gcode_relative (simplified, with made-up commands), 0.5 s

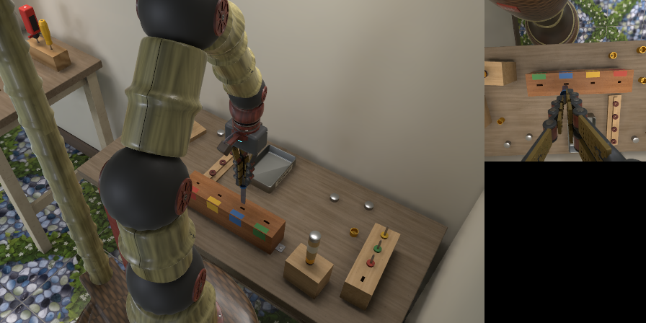R 394 218 1007, 0 0 -100, -25 97 0, 4. Camera -124 -368 1871, 46 53 -72, 76 -65 1

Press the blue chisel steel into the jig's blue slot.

G91 G1 X0.9 Y2.5 Z-24.7 A0.0 B0.0 C0.0 S0.2
